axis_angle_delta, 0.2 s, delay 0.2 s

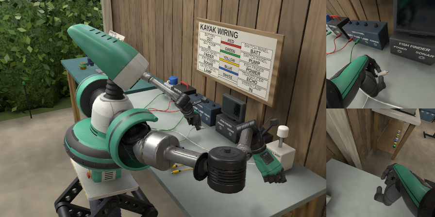R 514 -362 120, 38 19 -90, -1 -98 -21, 12, tips 17 28 106, 17 67 107, 6 43 74, -10 40 66, -21 39 60. L 559 164 50, 18 -34 -92, -66 -74 14, 0, tips 17 -35 106, 19 -57 107, 6 -43 67, -10 -41 60, -22 -40 55. Base. Camera -255 -940 805, 43 80 -42, 88 -48 -1

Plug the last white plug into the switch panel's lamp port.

right position: 0.0 0.0 0.0; gripper: 1.3; thumb: 0.0 0.0 0.0; index: 0.0 0.1 0.0; middle: 0.0 0.0 0.0; ring: 0.0 0.0 0.0; little: 0.0 0.0 0.0
left position: 3.0 11.9 -0.7; rotation: 0.04 0.00 1.00 29.7; gripper: 0.0; thumb: 0.3 -2.1 -1.4; index: 0.5 2.0 -1.4; middle: 0.0 0.0 -0.3; ring: 0.0 -0.1 -0.3; little: 0.1 -0.1 -0.3
base: 0.0 0.0 0.0
